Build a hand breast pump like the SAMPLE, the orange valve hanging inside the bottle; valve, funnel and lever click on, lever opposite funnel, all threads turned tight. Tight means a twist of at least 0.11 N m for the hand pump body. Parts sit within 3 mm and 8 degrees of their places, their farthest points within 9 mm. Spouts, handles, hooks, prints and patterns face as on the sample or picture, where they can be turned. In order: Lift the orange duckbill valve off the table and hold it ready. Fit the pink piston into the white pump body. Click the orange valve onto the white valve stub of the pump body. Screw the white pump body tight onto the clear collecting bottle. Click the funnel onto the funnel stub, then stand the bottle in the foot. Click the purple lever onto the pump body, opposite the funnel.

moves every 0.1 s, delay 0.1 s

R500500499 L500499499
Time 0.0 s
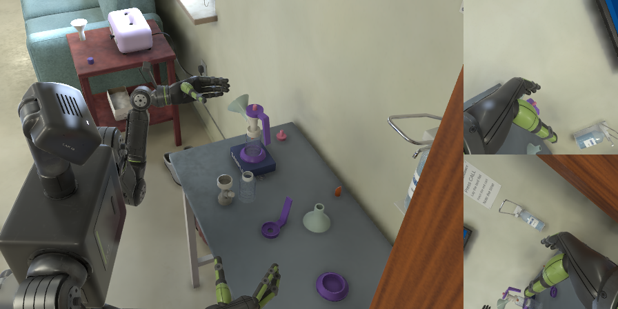C542 R506706386518490598598499482096t515488623i521606624m504606625r487607622l472604602e430776342 L485701534585487449448496415096t515512623i521394624m504394625r487393622l472396602e418773501

R500497499 L500496499
R500490499e501491500 L500490499e500491501
R501481499e501482500 L501481499e500482500
R501476499e501477499 L501475499e500477501
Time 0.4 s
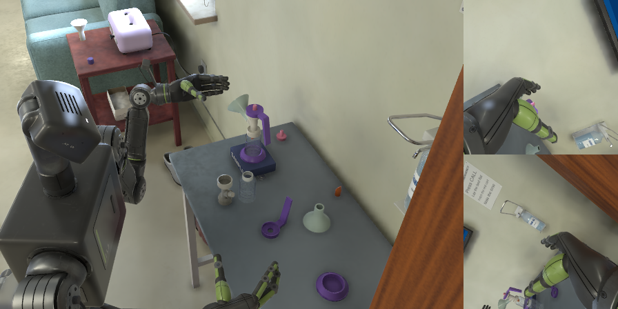C542 R505705386518490598598499482096t515488623i521606624m504606625r487607622l472604602e431774342 L485700535585487449448496415096t515512623i521394624m504394625r487393622l472396602e418772502

R501475499e503477499 L500474499e501477503
R500477499e502478500 L500477499e500478501
R500481499e497480501 L500481499e499480497
R500488499e493484502 L500488499e499485493
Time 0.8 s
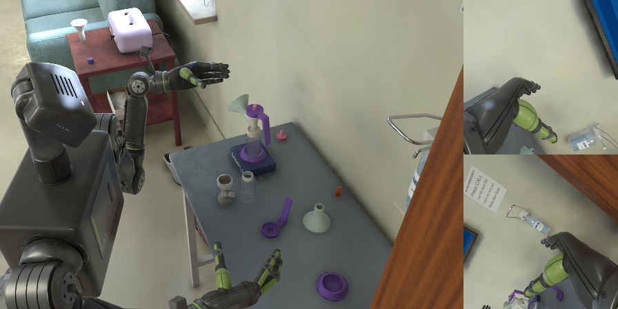C542 R506693386518490598598499482096t515488623i521606624m504606625r487607622l472604602e432764342 L485688534585487449448496415096t515512623i521394624m504394625r487393622l472396602e419762503

hold
hold
hold
hold
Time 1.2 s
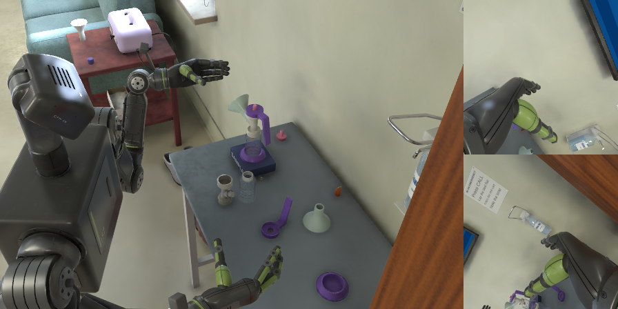C542 R506691386518490598598499482096t515488623i521606624m504606625r487607622l472604602e430760342 L485686534585487449448496415096t515512623i521394624m504394625r487393622l472396602e418758501

hold
B500501503
B501506511
B502514524
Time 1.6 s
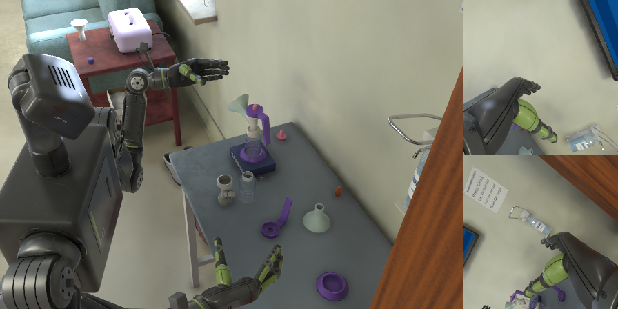C542 R506691386518490598598499482096t515488623i521606624m504606625r487607622l472604602e430760342 L485686535585487449448496415096t515512623i521394624m504394625r487393622l472396602e418758501

B503522538
B504528550
B504533560
B504538568
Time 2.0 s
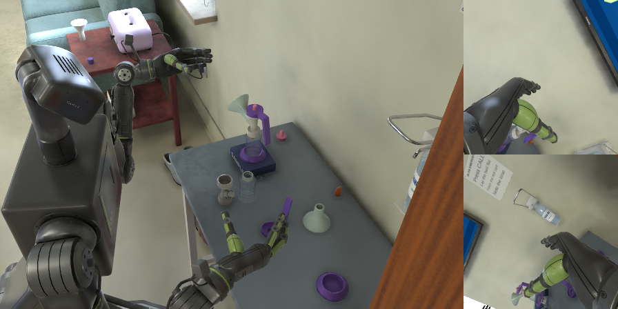C542 R510691410505490599600499495096t515488623i521606624m504606625r487607622l472604602e439760354 L470686554591487460460496409096t515512623i521394624m504394625r487393622l472396602e410758511

B504540572
B504541574
B504541574
B504540571
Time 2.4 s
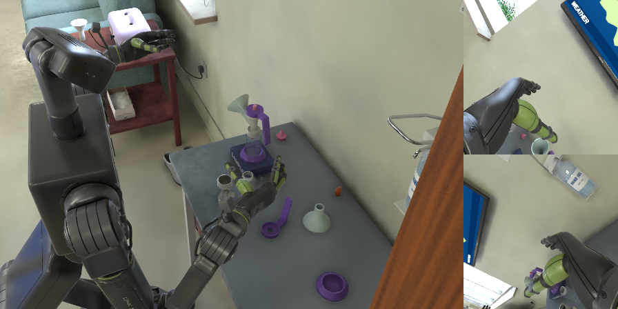C542 R511691445486490599599499514096t515488623i521606624m504606625r487607622l472604602e453760380 L444686580597487478478496403096t515512623i521394624m504394625r487393622l472396602e391758527

B504536565
B504531557
B503526547
B503519534
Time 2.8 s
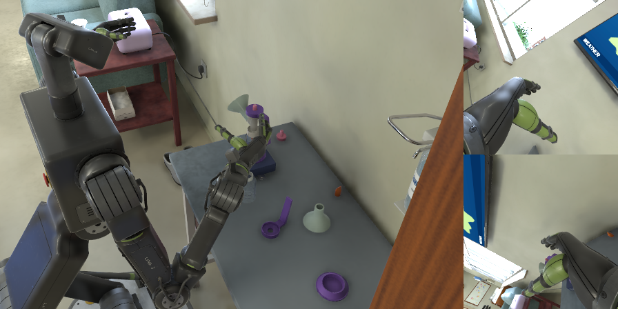C542 R504691483467490594594499533096t515488623i521606624m504606625r487607622l472604602e461760406 L412687601599487498497495400096t515512623i521394624m504394625r487393622l472396602e371758538

B502511521
hold
hold
hold
